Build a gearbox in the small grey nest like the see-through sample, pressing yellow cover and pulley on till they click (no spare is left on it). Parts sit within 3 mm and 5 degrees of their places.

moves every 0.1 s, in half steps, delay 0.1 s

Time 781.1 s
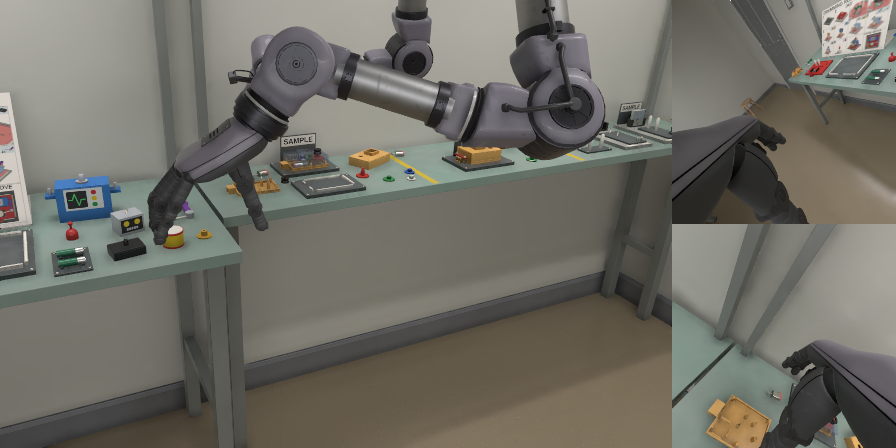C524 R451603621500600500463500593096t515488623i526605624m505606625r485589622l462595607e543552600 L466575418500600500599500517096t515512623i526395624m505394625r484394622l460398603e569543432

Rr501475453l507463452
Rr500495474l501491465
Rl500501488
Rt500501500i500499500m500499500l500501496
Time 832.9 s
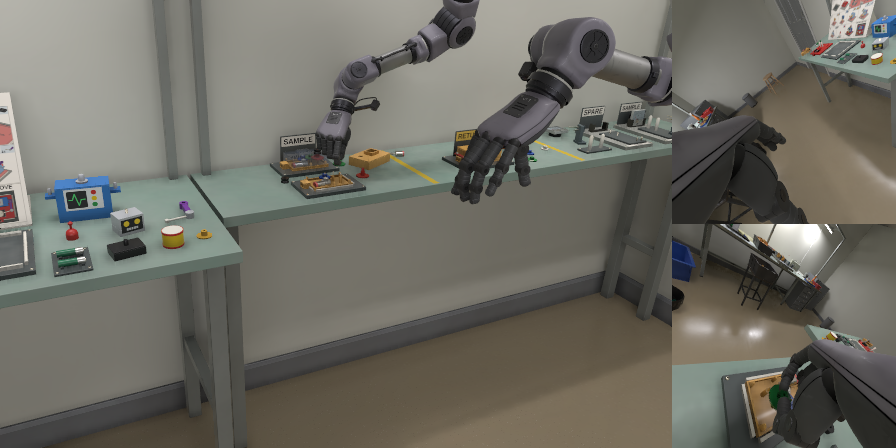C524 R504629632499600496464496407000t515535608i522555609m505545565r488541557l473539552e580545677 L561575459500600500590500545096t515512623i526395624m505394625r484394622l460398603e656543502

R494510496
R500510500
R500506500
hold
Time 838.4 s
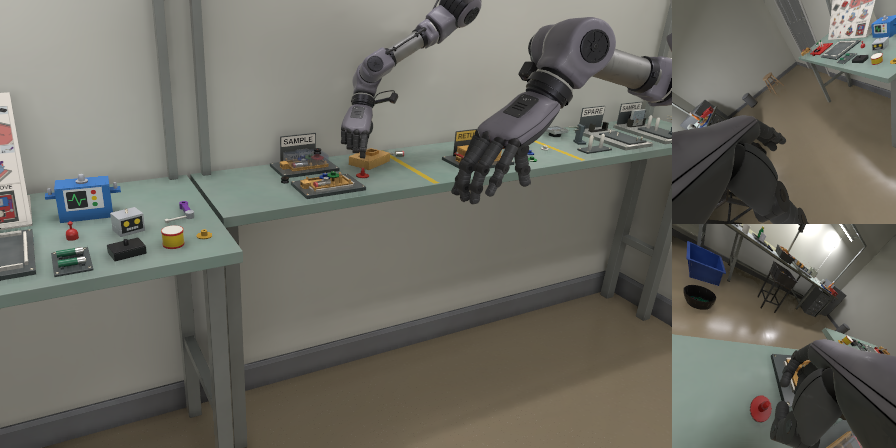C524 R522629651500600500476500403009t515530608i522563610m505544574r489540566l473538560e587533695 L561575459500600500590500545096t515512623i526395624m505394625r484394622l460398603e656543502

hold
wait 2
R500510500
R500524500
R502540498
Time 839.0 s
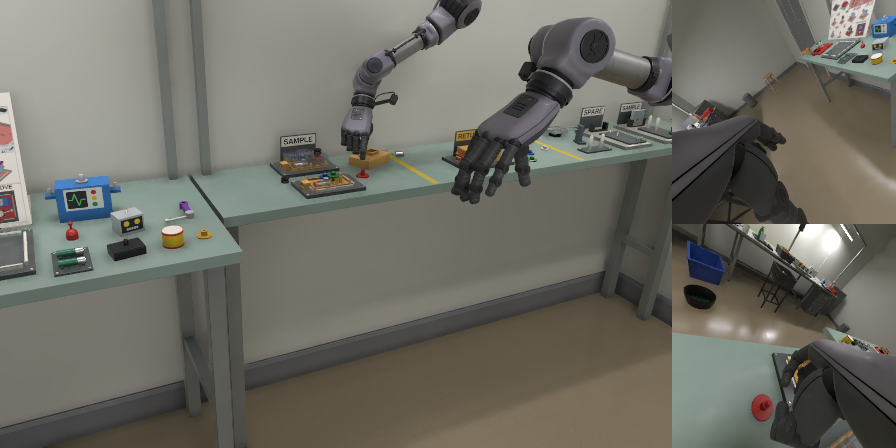C524 R522631651500600500476500403009t515530608i522563610m505544574r489540566l473538560e587533694 L561575459500600500590500545096t515512623i526395624m505394625r484394622l460398603e656543502

R502552498
R500548498
R500536500500500502500t500502500i500498500
R500520502t500505500i499495500
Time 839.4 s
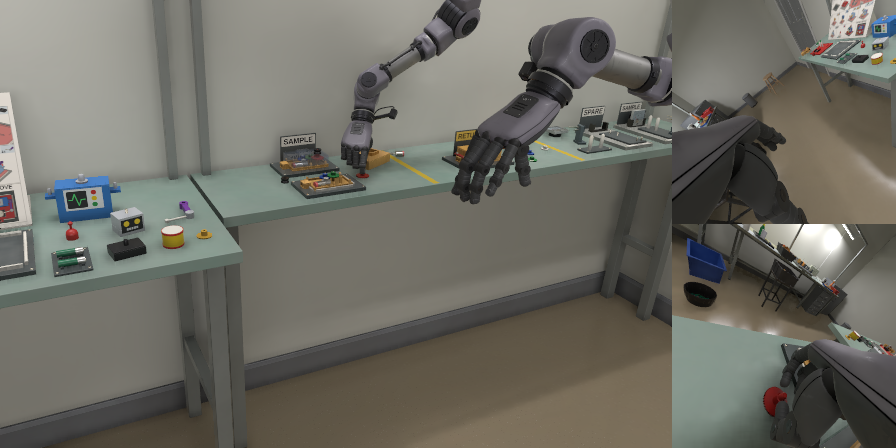C524 R522641651500600500476500403009t515530608i522563610m505544574r489540566l473538560e585539687 L561575459500600500589500545096t515512623i526395624m505394625r484394622l460398603e656543502

R500508500
R500502500i499495500
Rt500502500i499495499
Rt500498500i500499499
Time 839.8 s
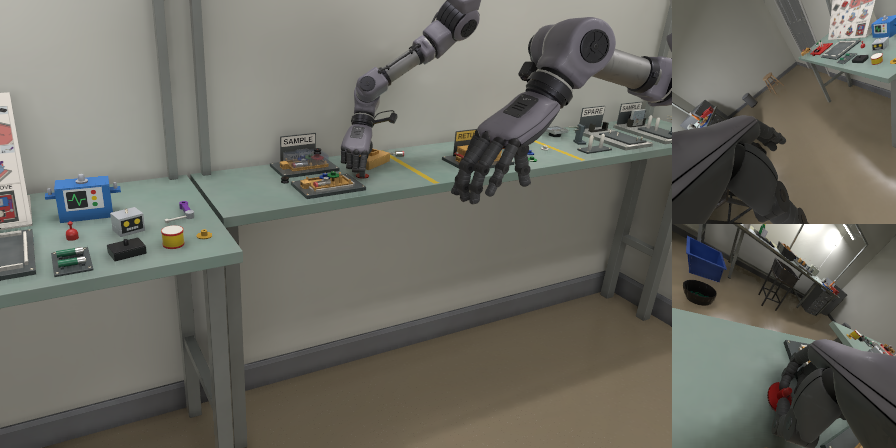C524 R522643651499600500476500403002t515534608i522557610m505544574r489540566l473538560e585540685 L561575459500600500590500545096t515512623i526395624m505394625r484394622l460398603e656543502

Rt501501499i500498498m500500499r500500499l500500499
Rt501503498i500497498m500500497r500500497l500500497
Rt501505498i500496498
Ri500496499m500500497r500500497
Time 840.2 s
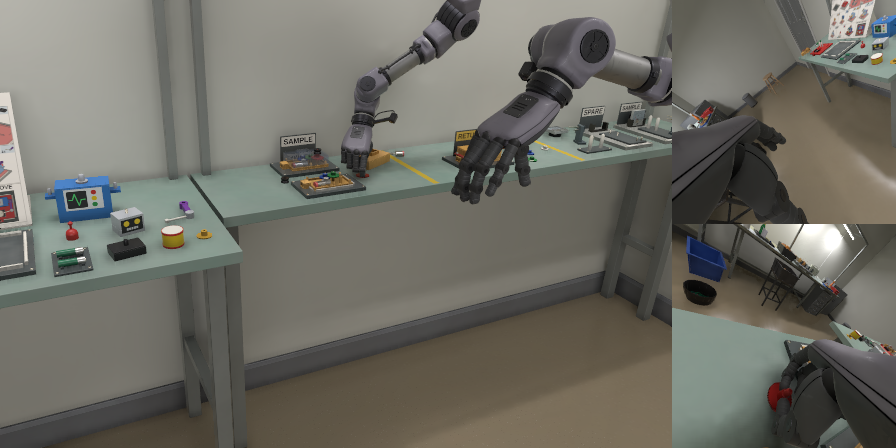C524 R522643651499600500476500403001t516534608i522556609m505544572r489540564l473538558e585540685 L561575459500600500590500545096t515512623i526395624m505394625r484394622l460398603e656543502

Rm500500497r500500497l500500498
Rm500500497l500500498
R500492500m500500497r500500497l500500498
R498482498m500500497l500500498
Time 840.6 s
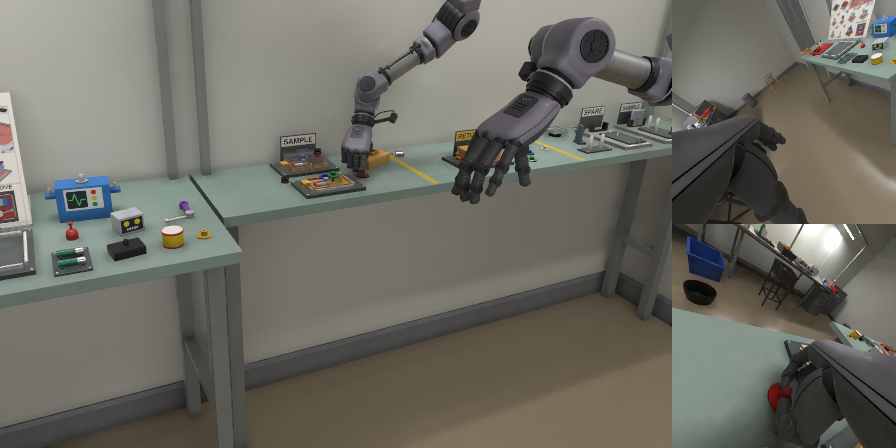C524 R522643651499600500476500403001t516534608i522556610m505544569r489540561l473538555e585540685 L561575459500600500590500545096t515512623i526395624m505394625r484394622l460398603e656543502

R494478492500508500500
R488478484498518500500m500500497r500501499l500501498
R482480474498526500500
R478482468498532500500
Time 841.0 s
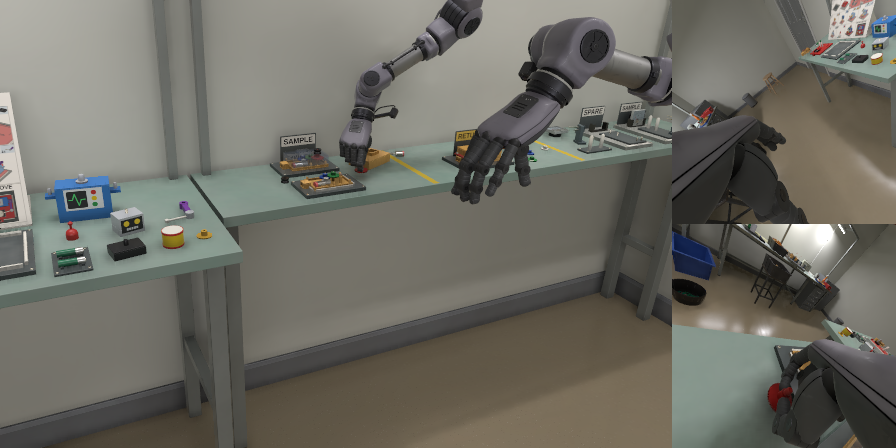C524 R520638648500600499467499406001t516534608i522556610m505544565r489540559l473538553e587539687 L561575459500600500590500545096t515512623i526395624m505394625r484394622l460398603e656543502

R475480464498536502500t500503499m500501500r500501499l500501499
R475480464498538502500
R477480464498538502500
R477480462498538502500
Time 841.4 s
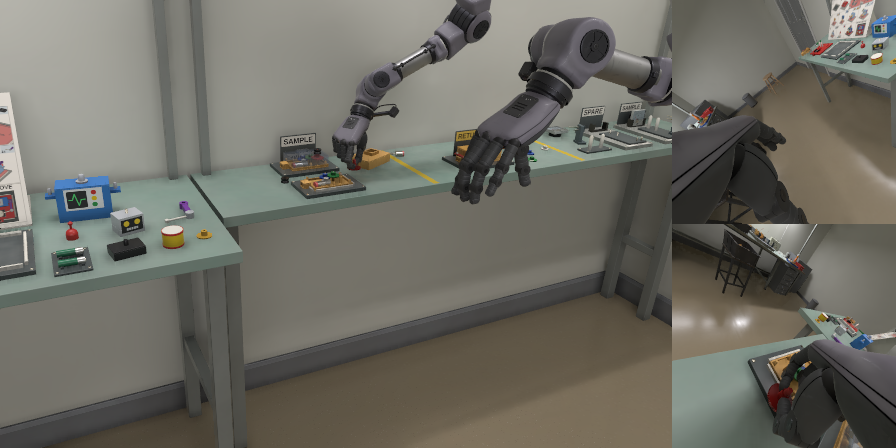C524 R515634641499600498443498418001t515534608i522556610m505545565r488542558l472539552e592541682 L561575459500600500590500545096t515512623i526395624m505394625r484394622l460398603e656543502

R475480462498538502500
R476482466498536502500
R478484468498532502500
R482488474498526500500
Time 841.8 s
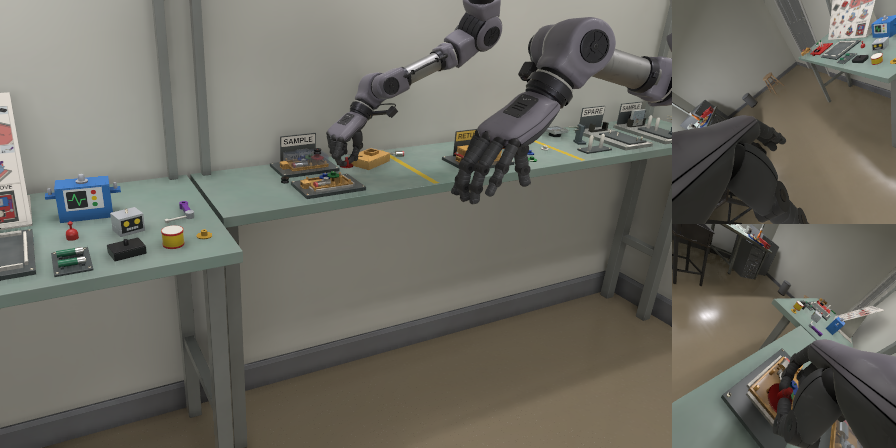C524 R510629633497600497423496437001t515534608i522556610m505545565r488542558l472539552e598546673 L561575459500600500590500545096t515512623i526395624m505394625r484394622l460398603e656543502

R486492482500520500500
R492500490500514502500
R496508494
R498512498500502500500
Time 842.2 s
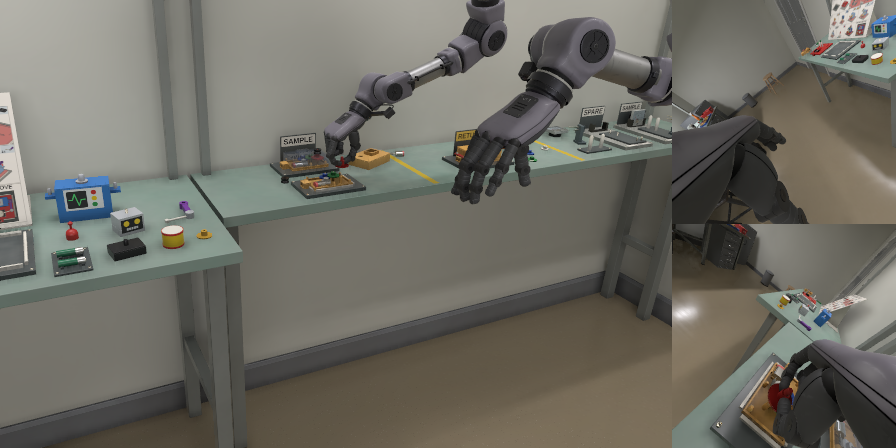C524 R507628629496600496415495448001t515534608i522556610m505545565r488542558l472540552e600548665 L561575459500600500590500545096t515512623i526395624m505394625r484394622l460398603e656543502

R498510498
R500506500
hold
hold
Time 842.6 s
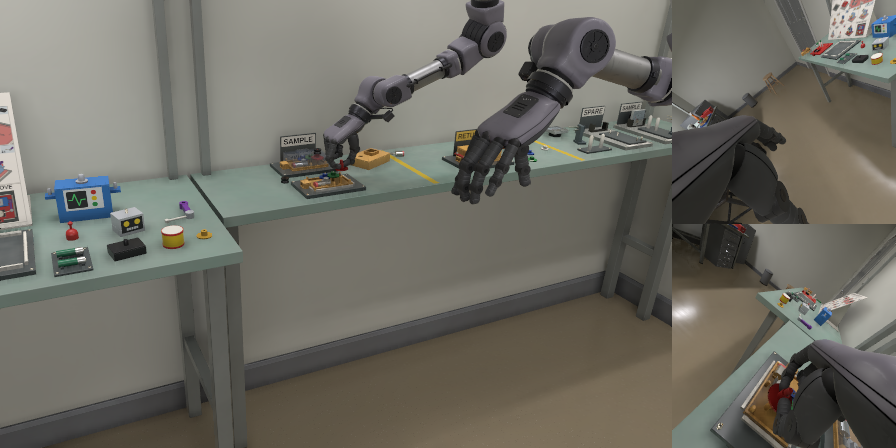C524 R507630629496600496414495448001t515534608i522556610m505545565r488542558l472540552e599549664 L561575459500600500590500545096t515512623i526395624m505394625r484394622l460398603e656543502

hold
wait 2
R500506498504500500500
R500510498506500500500
R500512496
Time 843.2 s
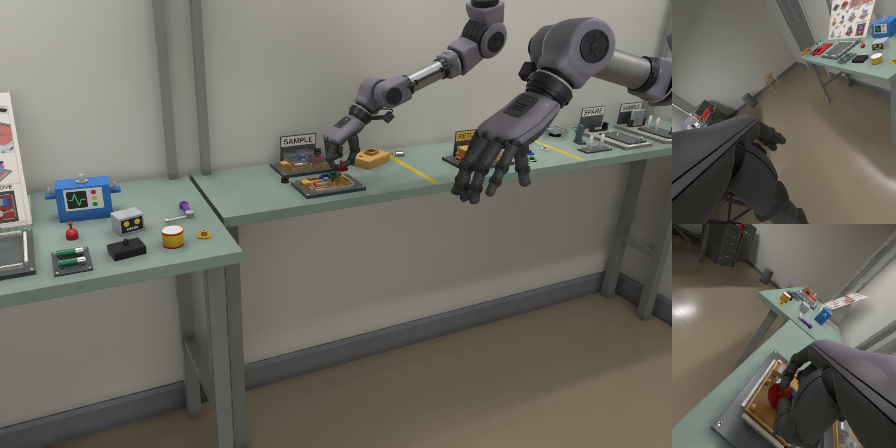C524 R507631629496600498414496448001t515534608i522556610m505545565r488542558l472540552e599549663 L561575459500600500590500545096t515512623i526395624m505394625r484394622l460398603e656543502

R500510500
R500506500
R500504500
R500506500
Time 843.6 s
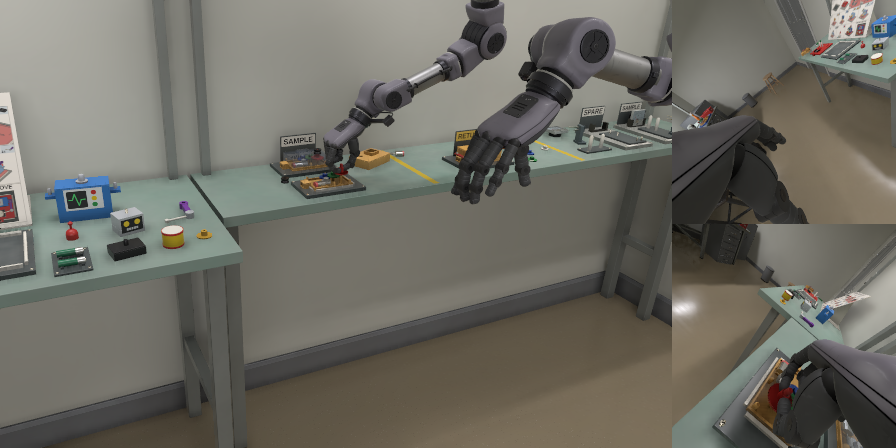C524 R507633628496600499415496448001t515534608i522556610m505545565r488542558l472540552e598549662 L561575459500600500590500545096t515512623i526395624m505394625r484394622l460398603e656543502

R500506500
hold
hold
hold
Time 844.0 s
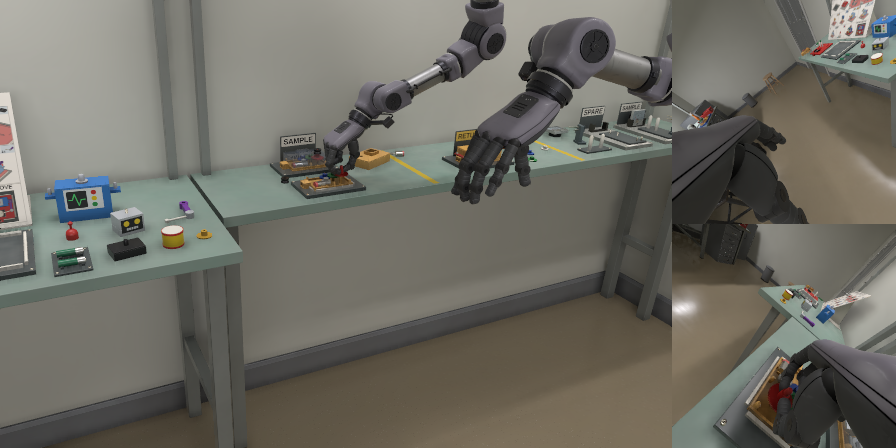C524 R507634628496600499415496448001t515534608i522556610m505545565r488542558l472540552e598550661 L561575459500600500590500545096t515512623i526395624m505394625r484394622l460398603e656543502

R500504500
R500508500
R500508500
hold
R500502500
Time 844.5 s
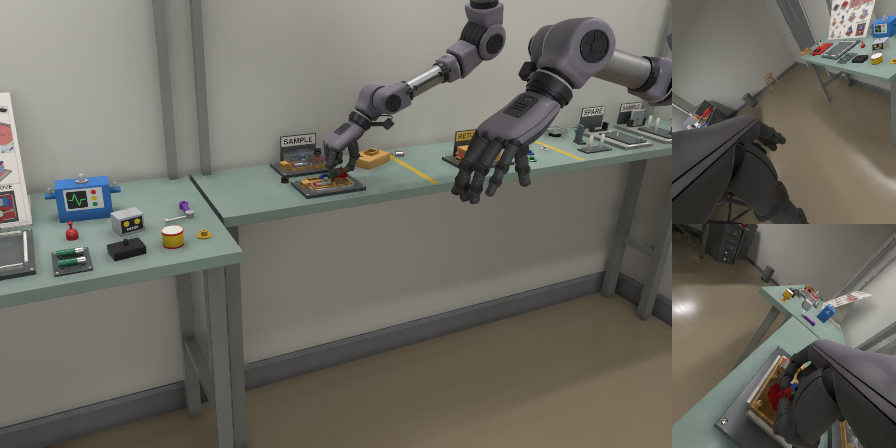C524 R507635628496600499415496448001t515534608i522556610m505545565r488542558l472540552e598550661 L561575459500600500590500545096t515512623i526395624m505394625r484394622l460398603e656543502

hold
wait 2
Rt501502500i500498499
R500498500t500501500i500499500
Rt500499500i500501500
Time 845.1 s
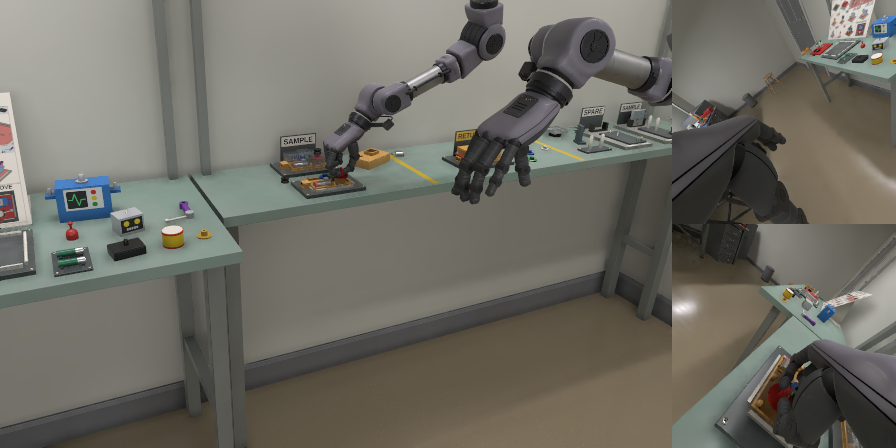C524 R507635628496600499415496448001t515534608i522556610m505545565r488542558l472540552e598550661 L561575459500600500590500545096t515512623i526395624m505394625r484394622l460398603e656543502

hold
Rt500499499i500501499
Rt500498500i500502500
Rt500497500i500503500
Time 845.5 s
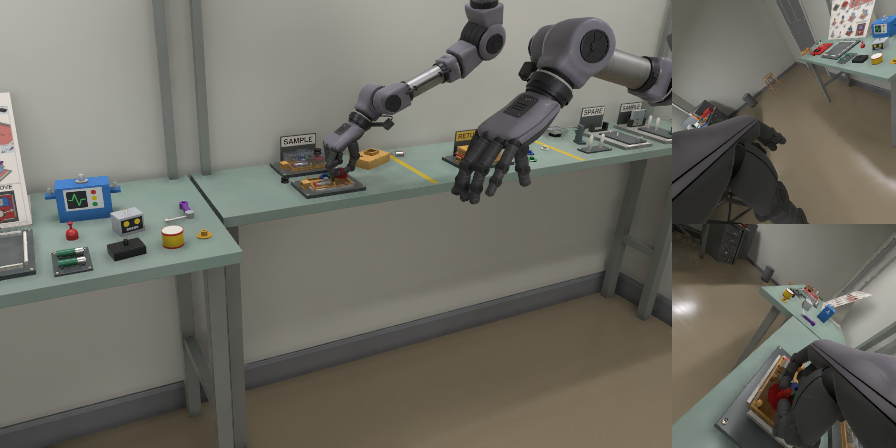C524 R507635628496600499415496448003t515533608i522557610m505545565r488542558l472540552e598550661 L561575459500600500590500545096t515512623i526395624m505394625r484394622l460398603e656543502

Rt500498500
Rt501500500i500502500m500499505r500499504l500499504
R500492500m500500506r500499505
R500480500m500500506r500499506l500499505
